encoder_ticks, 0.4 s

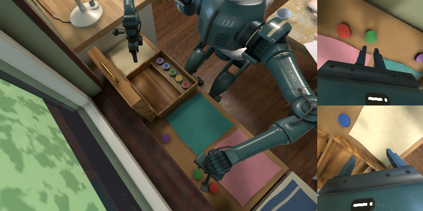R joints 126 53 -123 116 -81 79 -86, 423 -252 124, 10 -9 -99, -59 -80 1, 90. L joints 110 55 -123 75 -79 69 -153, 558 420 65, 16 3 -99, 17 -99 -1, 22. Torso joints 262. Base. Camera 635 324 829, -14 -33 -93, -77 63 -10
3477,2648,648,3372,1130,2949,1066,90,3296,2669,647,2903,1147,2828,303,22,262,0,0,2048

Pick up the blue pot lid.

3441,2668,659,3306,1113,2931,821,90,3296,2669,647,2902,1147,2828,303,22,262,0,0,2048
